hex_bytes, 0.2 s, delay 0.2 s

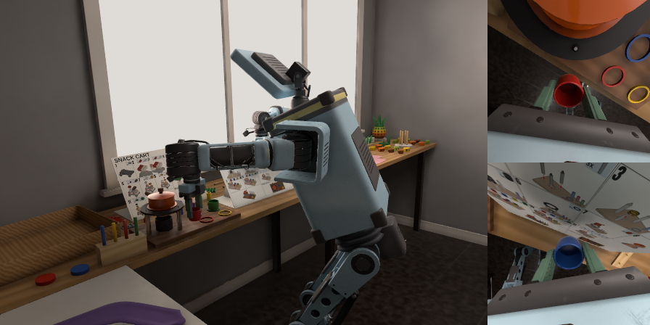R 77 394 1764, 1 100 0, 21 0 98, 49. L -208 485 1309, 1 100 0, 45 0 89, 49. Base. Camera 584, -1 22 97, 100 4 0

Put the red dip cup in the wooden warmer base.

80080080080080080094C85D9E37FE800800800949800800800
